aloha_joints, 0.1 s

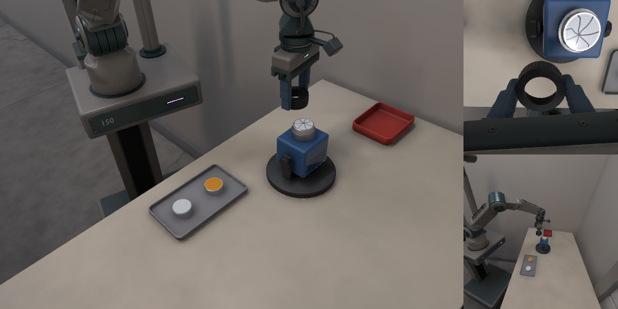R joints -1 42 52 91 -36 65 -141, 509 319 161, 1 0 -100, 39 -92 0, 56. Torso joints 536. Camera 1117 -96 637, -70 29 -66, 44 90 -7
[-0.024, 0.733, 0.914, 1.583, -0.636, 1.130, -2.460, 0.51, 0.536]

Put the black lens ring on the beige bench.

[-0.069, 0.722, 0.874, 1.704, -0.641, 1.016, -2.282, 0.42, 0.536]
